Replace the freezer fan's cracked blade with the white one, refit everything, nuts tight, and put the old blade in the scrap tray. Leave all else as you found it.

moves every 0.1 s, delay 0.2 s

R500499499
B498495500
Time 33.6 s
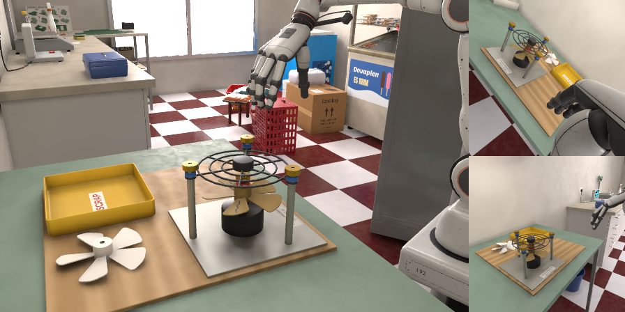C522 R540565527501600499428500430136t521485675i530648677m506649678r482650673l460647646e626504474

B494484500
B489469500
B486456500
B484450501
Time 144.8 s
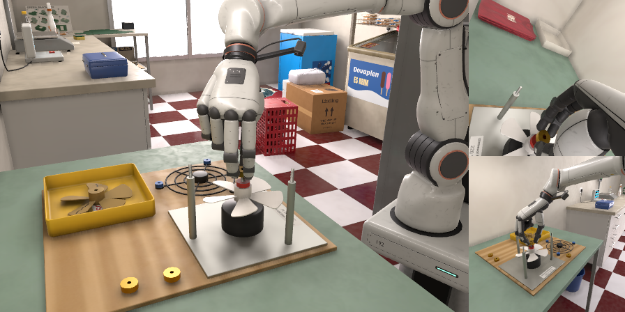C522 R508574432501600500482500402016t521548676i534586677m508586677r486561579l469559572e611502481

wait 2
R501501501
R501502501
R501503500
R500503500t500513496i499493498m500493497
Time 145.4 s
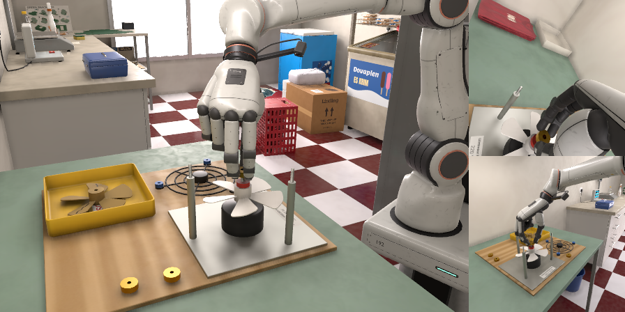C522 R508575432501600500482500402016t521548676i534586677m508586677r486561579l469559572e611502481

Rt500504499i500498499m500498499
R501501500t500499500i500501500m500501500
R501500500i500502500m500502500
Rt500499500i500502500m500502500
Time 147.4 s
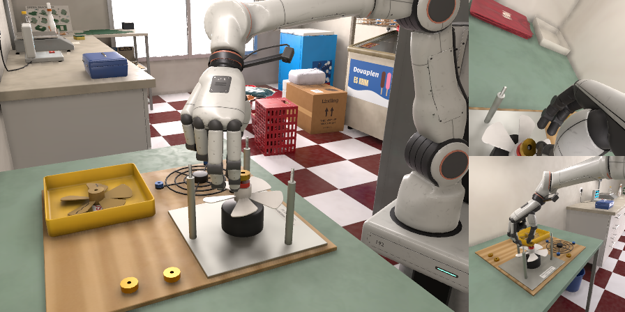C522 R502577427501600500482500402021t518548675i534591678m508591677r486557583l469558575e604504479

R524499483t507497501l500500502
R511499472t506502500
R492499474t503505499l500501502
R478500483t500507499
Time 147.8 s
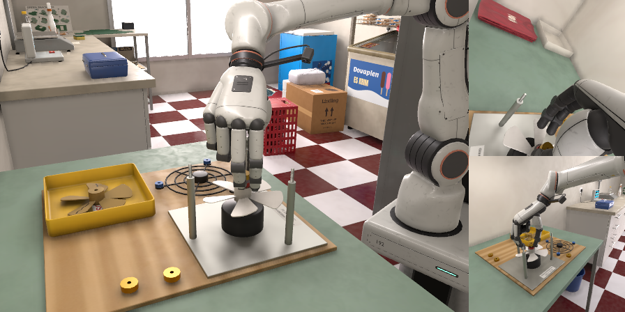C522 R512577424501600500482500402036t524534678i534591678m509591678r486558589l469555579e613502480

R474501501t497505499
R478501517t494502499
R492500528t493498500
R509501530t494492501
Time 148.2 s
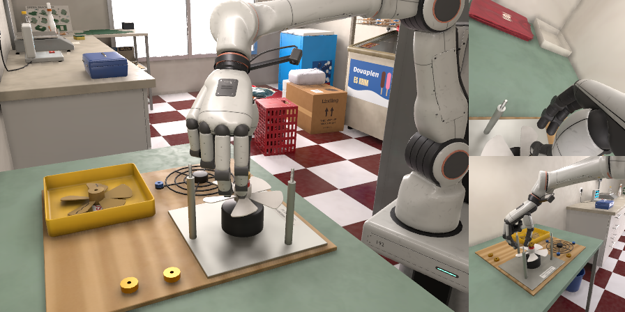C522 R504577421502600500482501402023t527547675i534591678m509591678r486558590l469556581e605504478

R523500519t498488503
R530500502t503488503
R524500483t506495502
R511500473t507501500
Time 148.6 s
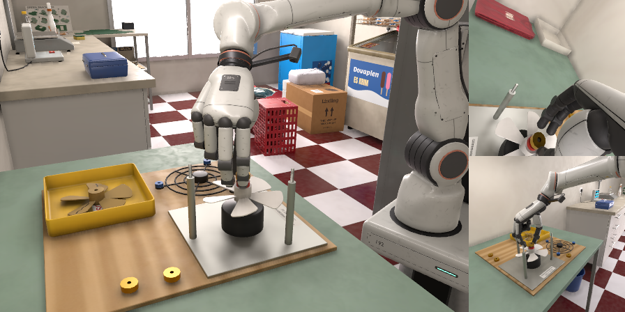C522 R507577430501600500482500402031t515539676i534591678m509591678r486558590l469556581e608503481

R493500474t505506499
R478500482t502509499
R473500500t497509499
R476500518t491507499
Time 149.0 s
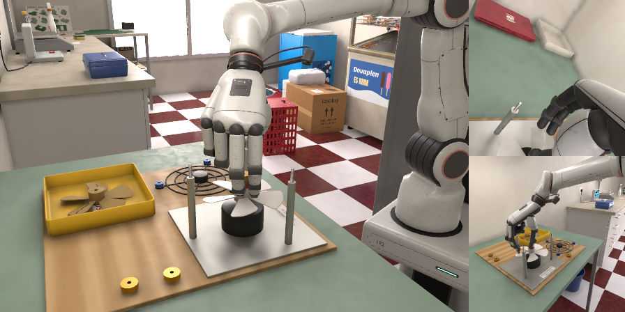C522 R509577420501600500481501402036t529534678i534591678m509591678r486558590l469556581e611503480

R492500528t491500499
R509501529t493494501
R523500518t497490502
R528500506t503488503
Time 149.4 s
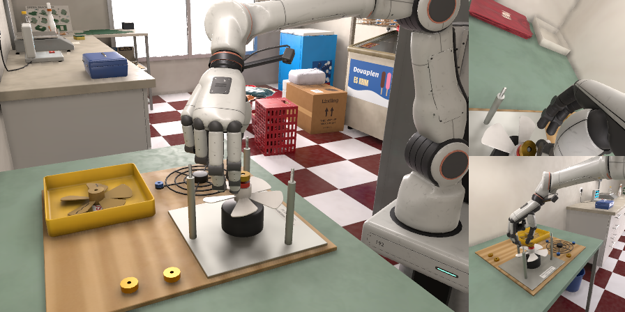C522 R503577426501600500482500402018t519552674i534591678m509591678r486558590l469556581e604504479

R517501503t507494502
R500501508t508500501
R494501508t505502500
Rt502503500i500501500m500501500r500499502l501500502
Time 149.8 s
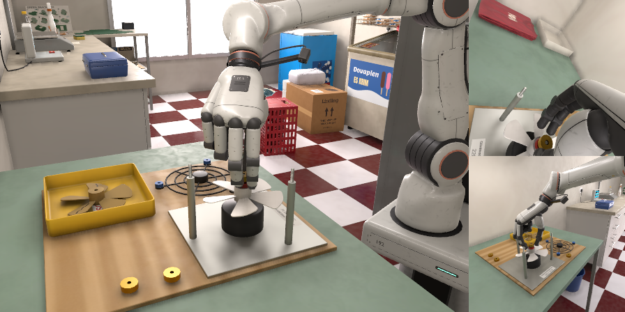C522 R510577430500600500482500402032t519538677i534591678m509591678r486558590l469556581e612502481

Rr500500503
Rr500500503l501500502
R501499500r500500502l500500502
R500498498
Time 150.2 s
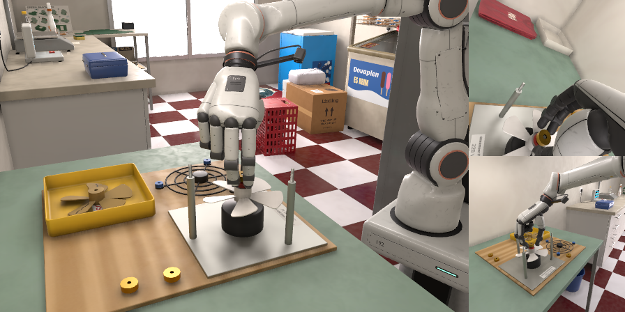C522 R508578432501600500482500402030t522541677i534592678m509592678r486558592l470556583e611503481

R501498494
R509499487
R516499479
R508499473t500504499
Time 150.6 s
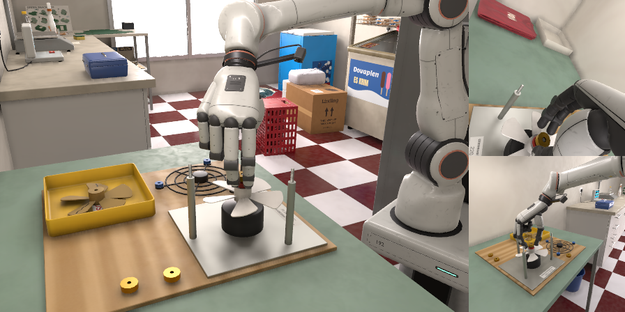C522 R509577430501600500482500402032t521539677i534592678m509592678r486557593l469556584e611503481

R492499473
R478500485t498506498
R472500501
R475500519t495501499
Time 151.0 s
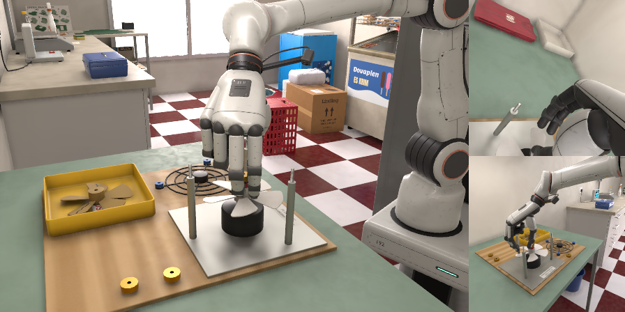C522 R509577419501600501482501402030t525541677i534592678m509592678r486557593l469556584e610503479

R486500531t495497500
R508500531t497496501
R526499523t500496501
R524499511t502498501
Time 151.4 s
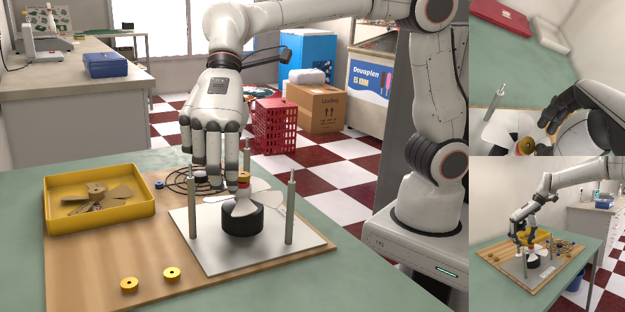C522 R501577428501600500482500402027t520544675i534592678m509592678r486557593l469556584e603505479

R510500503
hold
hold
hold
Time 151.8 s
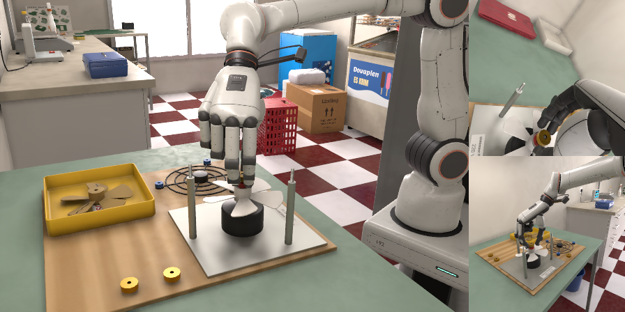C522 R509578432501600500482500402030t521541677i534592678m509592678r486557593l469556584e611502481

hold
R501499500500499500500t500505500i500494500m500494500
hold
Rt500505500i500494500m500494500
Rt500504500i500495499m500500499
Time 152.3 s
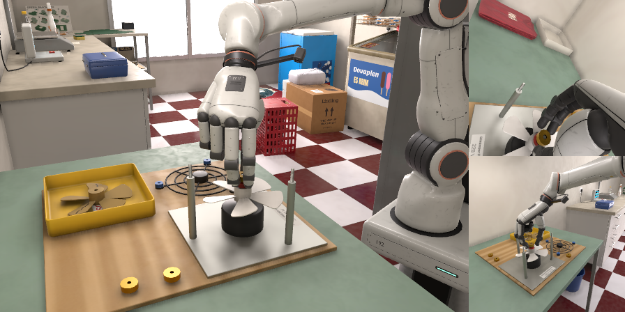C522 R509577432501600500482500402028t521542677i534591678m509591678r486557593l469556584e611503481

R501500501500501500500t501507498i499496499m500495498
R501500501500502500500t502523492i498489496m499487494r500500497l501500497
R501499500500510500500t503528490i497487495m499484493r500500496l501501496
R501499500500520500500t503526491m499485494r500500496
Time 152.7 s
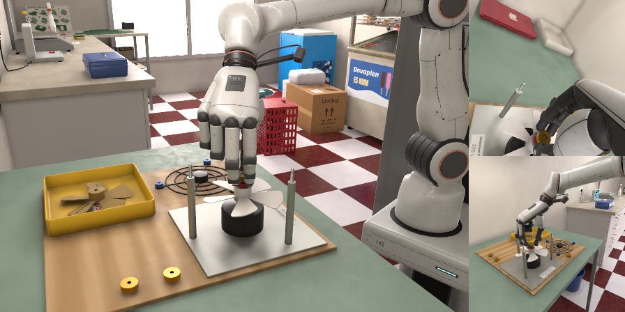C522 R509577432501600500482500402019t521546677i534585678m509588678r486557593l469556584e611503481

R501499500500528501500t503528490i497486495m499484494r500500496l501501496
R501499500500532501500t504533487i497484494m499482492r500500496
R501499500501531501500t504537485i497482493m499481491r500501496l500501497
R500499500501529501500t504535486m500481492r500501496l500501497
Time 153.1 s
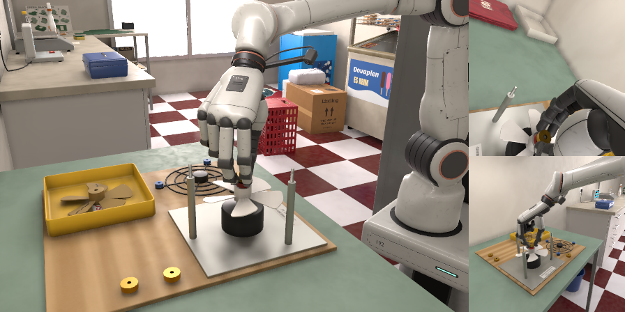C522 R509578432502600500457501410016t521548676i534583677m508586678r486557589l470557580e619501482

R500499500500526501500t504534486i497483494m500482492r499501496l500501497
R501499500500525501500t504533487i496484494m500483493r499501496l500501497
R501499500501525501500t504531488i496485495m499484493l500501497
R501499499501525501500t503529489i496486495m499484493r500502498
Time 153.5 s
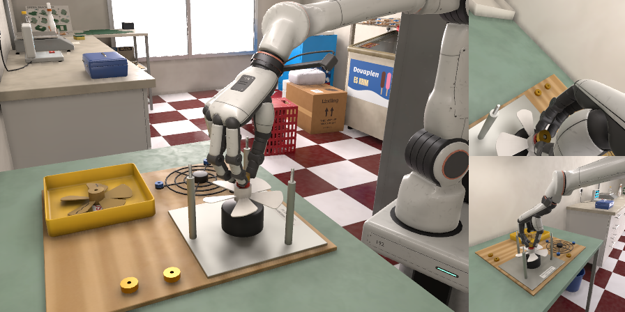C522 R509578431502600500420501440015t521549676i535583677m509586678r486558583l470558575e631501485

R501499499501525501500t503527490i497486495m499485493r500502498
R500500500500525500500t503525491i497487495m500486494l500500499
R500500500500526500500r499502499
R500499500501528500500t503524491
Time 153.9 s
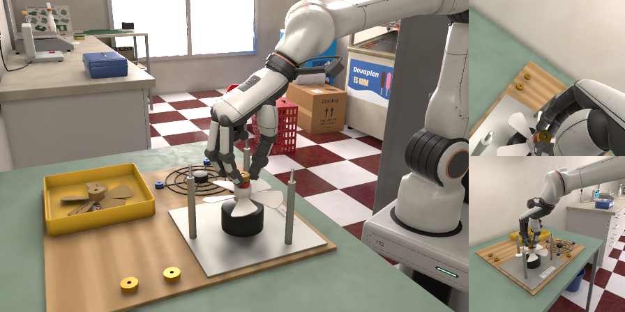C522 R509578431501600500405501470015t521548676i534584678m508586678r486560580l469559573e633501486

R500499500501530500500
R500499500501531499500t502525491
R500499500501537499500t503527490i497486495m499485494
R500499500501545499500t503529490
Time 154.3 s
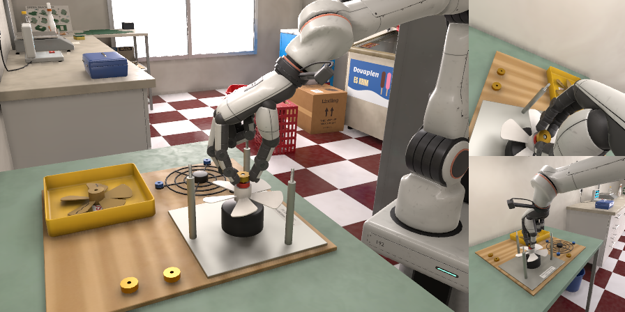C522 R509578431500600500401500511016t521548676i534584678m509586678r485561579l469559572e631501486

R499499500501549499500
R499499501501549499500t503528490m500485493
R499499501501545499500
R500499501500540498500t504527491i497488496m499486494
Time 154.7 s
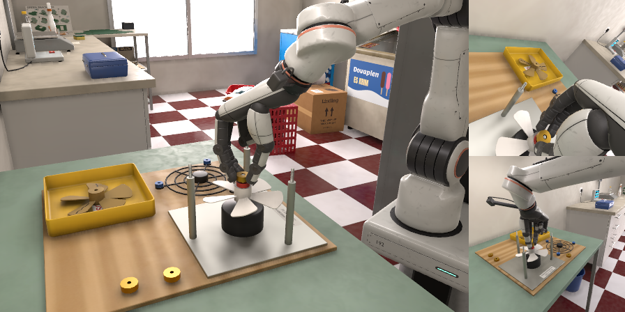C522 R508578431499600500427500568015t521548676i534583678m508586678r485561579l469559572e618502476

R500499501500534498500
R501499501500528498500t506525491i498489496m499486494
R501499501500518499500t506518494i498493497m500489495r500500499
R502499501500508499500t507519494i498492497m500488495
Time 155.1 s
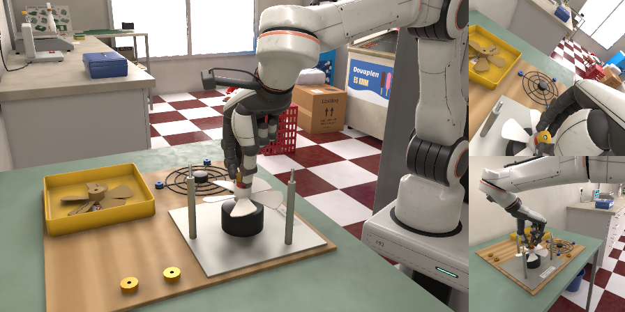C522 R508578431499600500478500598016t518548676i534583678m508587678r485561579l469559572e602507463

R502499501t508522493i498491497m500487494
Rt509525491i498489496m499485493
Rt508523492i498490496m499486494
Rt504510498i498496499m500494498
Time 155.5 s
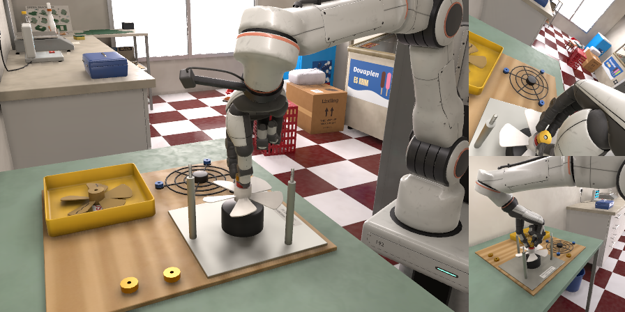C522 R508578431500600500494500600016t517548676i534582677m509587678r485561579l469559572e598510460

R502498502500499499500t500499500i499501500m501500500
Rt500499500i499502500m500501500
R502499501t500499500i500502500m500502500
R501495501500501500500t500499500i500502500m500502500
R501490501t500500499i500499500m500501500
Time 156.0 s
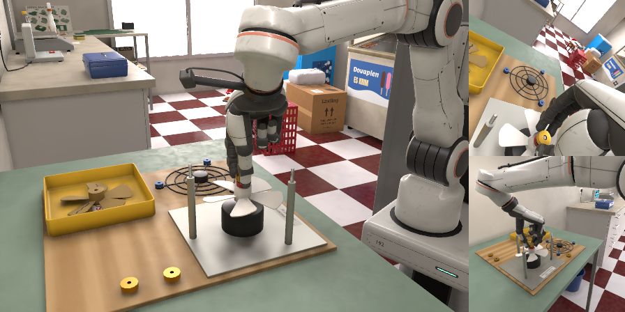C522 R508577431500600501494499600020t517545676i534584678m509588679r485561579l469559572e598509460

R500484503t501494500i499506500m500506500r500499502l500499502
R498480506499499500500t503489500i499513500m500510499r500498506l501498505
R494485516500497500500r501495507l502496506
R489493528500496500500t503494500r500498508l501498507
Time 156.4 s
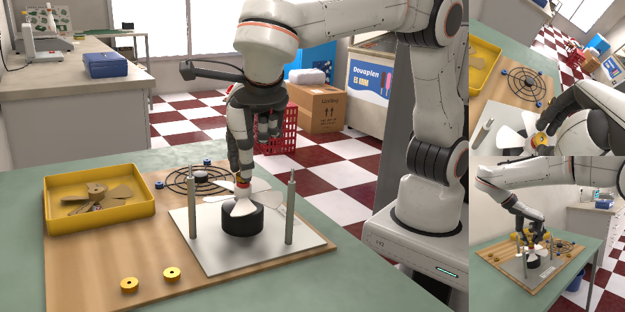C522 R508574431500600501495499600024t517544676i534587678m509591679r486561579l468559572e598510460

R483503539500495500500m500501500
R479510547500495500500r500501505l501500505
R477516552500494500500r500500503l501500502
R477517553500494501500r500500503l501500503
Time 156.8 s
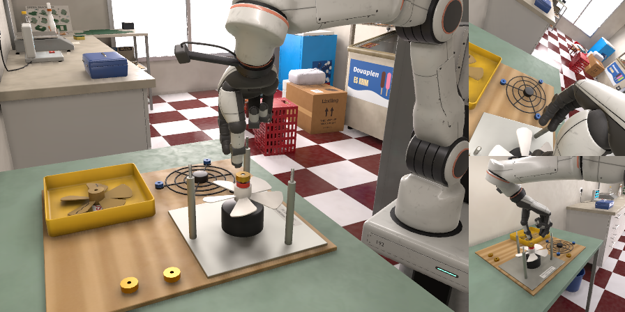C522 R503570442500600500489500599044t521534676i533599678m509599678r486558589l469556580e599508465

R477518552500494501500r500499502
R477519552501494501500
R479522549501494501500
R481523544501494502500
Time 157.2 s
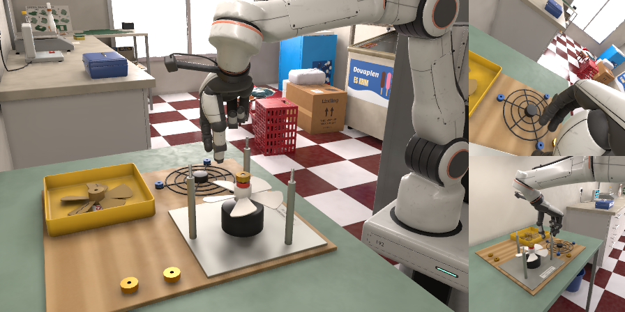C522 R493578464501600499480501598044t521533676i533599678m509599678r486557593l470556584e600506472

R485525534501494502500
R489528526501495501500
R494525515501496501500
R498518506500497502500
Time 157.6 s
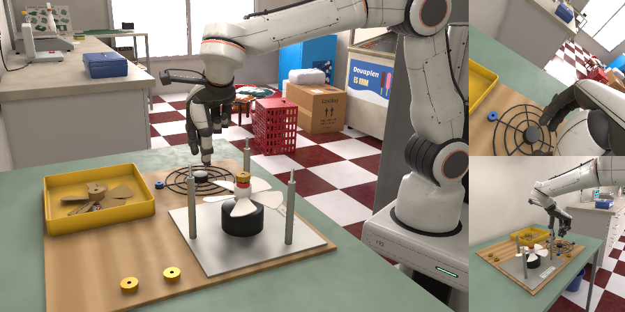C522 R485588483501600500471501596044t521533676i533599678m509599678r486557593l470556585e598506477

R501510501500498502500
hold
hold
hold
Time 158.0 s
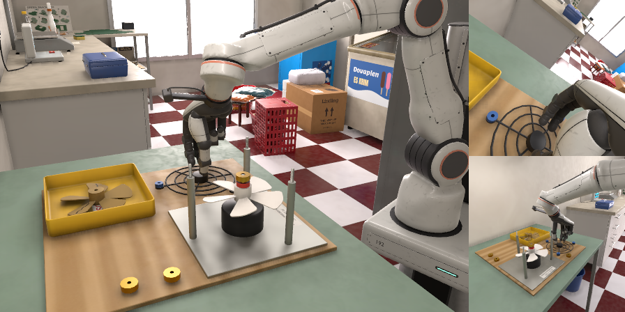C522 R483597487501600500467500594044t521533676i533599678m509599678r486557593l470556585e598506478

R500505500
R500510501
R501513501
R501510501t500502500i500498500m500498500
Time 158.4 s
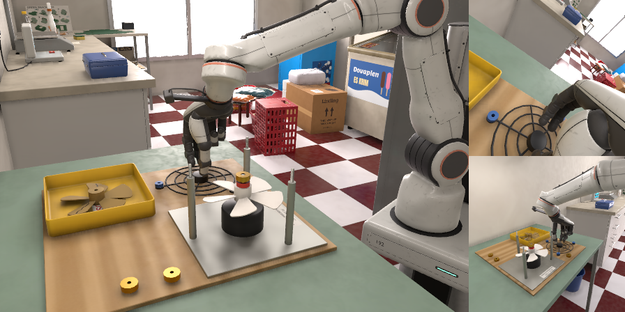C522 R483597487500600500467500594044t521533676i533599678m509599678r486557593l470556585e597506477

R501506500t500507500i500496500m500495500
R501503500t500509500i500496500
Rt500503500i500496500m500495500
Rt500502500i500496500m500500501
